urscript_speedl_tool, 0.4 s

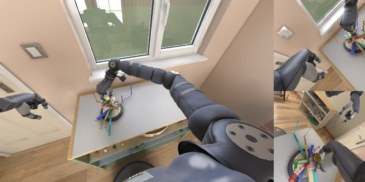R -190 455 376, 0 100 0, -77 0 -64, 11, tips 15 29 124, 15 64 126, 7 45 63, -10 43 56, -22 42 51. L -423 354 216, 0 100 2, 11 2 -99, 20, tips 15 -22 125, 15 -72 126, 6 -43 74, -10 -40 66, -21 -39 60. Base. Head -26 46. Camera 624, 0 72 70, 100 0 0

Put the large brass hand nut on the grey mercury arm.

speedl(in_tool([0.000, 0.000, 0.006, 0.00, 0.00, 0.00]), a=5) # right
rq_move(255) # right
set_thumb([0.000, 0.000, 0.000]) # right
set_index([0.000, 0.000, 0.000]) # right
set_middle([0.000, 0.000, 0.000]) # right
set_ring([0.000, 0.000, 0.000]) # right
set_little([0.000, 0.000, 0.000]) # right
speedl(in_tool([0.000, 0.000, 0.000, 0.00, 0.00, 0.00]), a=5) # left
rq_move(201) # left
set_thumb([0.000, 0.000, 0.000]) # left
set_index([0.000, 0.000, 0.000]) # left
set_middle([0.000, 0.000, 0.000]) # left
set_ring([0.000, 0.000, 0.000]) # left
set_little([0.000, 0.000, 0.000]) # left
set_base([0.000, 0.000, 0.000])
set_head([0.00, 0.00])
